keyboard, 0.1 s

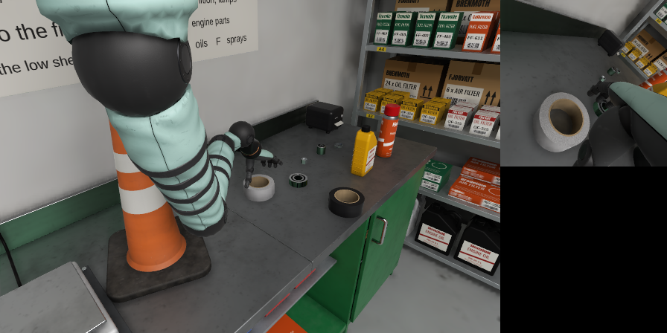R 8 545 910, 2 100 -1, 48 0 88, 96, tips 15 -31 111, 28 125 112, 5 126 112, -18 126 109, -44 119 90. Base. Camera 645, -2 48 88, 100 3 0

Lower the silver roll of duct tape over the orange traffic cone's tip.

> a1 f7 w11 q4 middle 0 -1 1
